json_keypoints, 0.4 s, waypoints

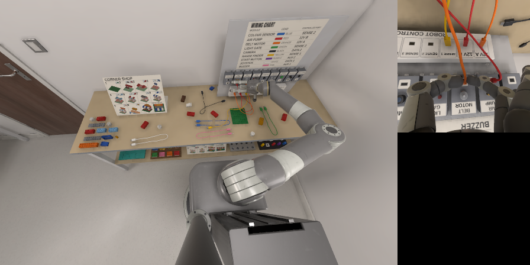R 793 -277 178, 78 11 -62, -8 99 8, 5, tips 0 -13 153, 30 124 157, 0 15 161, -30 123 158. Base. Head -4 62. Camera 1 151 924, 47 -3 -88, -7 -100 0
{"arm": {"points": [699.2, -290.5, 251.9, 793.6, -289.0, 176.7, 791.5, -264.4, 178.7], "thumb": [0.0, -13.0, 153.2], "index": [30.3, 124.4, 157.0], "middle": [0.0, 15.2, 160.7], "ring": [-30.3, 123.4, 158.3]}, "base": [0.0, 0.0, 0.000], "head": [-0.070, 1.081]}

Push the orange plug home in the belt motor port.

{"arm": {"points": [698.6, -287.6, 252.2, 793.2, -288.2, 176.8, 790.5, -258.6, 179.1], "thumb": [0.0, -19.4, 161.5], "index": [30.3, 123.8, 157.7], "middle": [0.0, 14.3, 160.2], "ring": [-30.3, 125.5, 156.5]}, "base": [0.4, 0.0, 0.001], "head": [-0.068, 1.081]}
